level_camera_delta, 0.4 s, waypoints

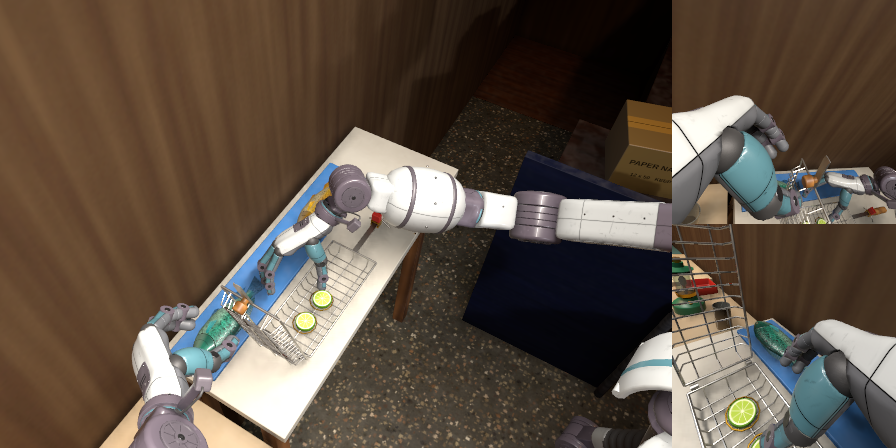R -75 1088 685, -1 91 -42, -100 -5 -8, 92, tips 21 1 153, 34 114 155, 9 115 154. L -183 778 405, 43 59 69, 85 1 -53, 58, tips 21 -19 153, 30 -97 154, 6 -97 154. Base. Camera 1167, 1 79 62, 100 -1 0

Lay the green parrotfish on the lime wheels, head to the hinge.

R348499430528517513493t500503500i500498500m501497500 L500500500500500500499t500500500i500501500m500500500 B500500500
